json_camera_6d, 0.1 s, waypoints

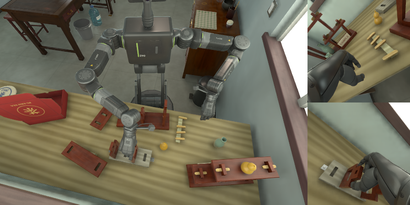R -110 260 790, 0 51 86, -20 84 -50, 38, tips 15 10 125, 15 83 125, 6 43 74, -10 40 66, -22 39 60. L 311 89 962, 0 51 86, 24 -84 50, 11, tips 15 -28 124, 15 -65 125, 6 -43 74, -10 -40 66, -21 -39 60. Base. Camera 947, -1 -51 -86
{"right": {"position": [-0.110, 0.260, 0.790], "rotation": [0.980, 0.174, -0.102, -0.201, 0.840, -0.505], "gripper": 0.038, "thumb": [0.015, 0.010, 0.125], "index": [0.015, 0.083, 0.125], "middle": [0.006, 0.043, 0.074], "ring": [-0.010, 0.040, 0.066], "little": [-0.022, 0.039, 0.060]}, "left": {"position": [0.311, 0.089, 0.962], "rotation": [-0.971, -0.202, 0.124, 0.237, -0.836, 0.495], "gripper": 0.011, "thumb": [0.015, -0.028, 0.124], "index": [0.015, -0.065, 0.125], "middle": [0.006, -0.043, 0.074], "ring": [-0.010, -0.040, 0.066], "little": [-0.021, -0.039, 0.060]}, "base": [0.000, 0.000, 0.000]}

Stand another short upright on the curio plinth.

{"right": {"position": [-0.111, 0.260, 0.789], "rotation": [0.981, 0.167, -0.101, -0.195, 0.840, -0.506], "gripper": 0.028, "thumb": [0.015, 0.017, 0.125], "index": [0.015, 0.075, 0.125], "middle": [0.006, 0.044, 0.074], "ring": [-0.010, 0.040, 0.066], "little": [-0.021, 0.039, 0.059]}, "left": {"position": [0.311, 0.089, 0.962], "rotation": [-0.972, -0.199, 0.123, 0.234, -0.837, 0.495], "gripper": 0.012, "thumb": [0.015, -0.028, 0.124], "index": [0.015, -0.066, 0.125], "middle": [0.006, -0.043, 0.075], "ring": [-0.010, -0.040, 0.067], "little": [-0.021, -0.039, 0.059]}, "base": [0.000, 0.000, 0.000]}
